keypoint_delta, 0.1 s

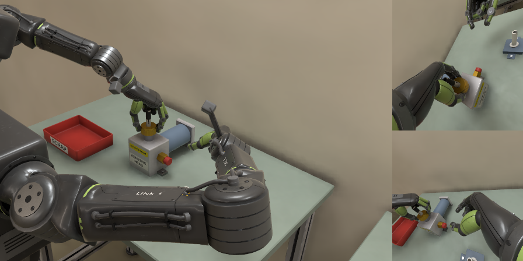R 33 585 919, -63 57 53, 65 0 76, 17, tips 15 24 124, 15 69 125, 6 44 74, -10 40 66, -21 39 60. L -107 622 1047, -1 100 2, -98 -1 -18, 36, tips 15 -21 124, 24 -74 126, 6 -72 125, -10 -41 57, -22 -41 51. Base. Camera 755, 2 51 86, 100 -5 0

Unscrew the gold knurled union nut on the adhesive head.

R500500500497500497503500504t500500499i500500500m500500500r500500500l500500500 L501500499518500488478500511t504476494i498515497m500512497r499499499l500499499 B500500500
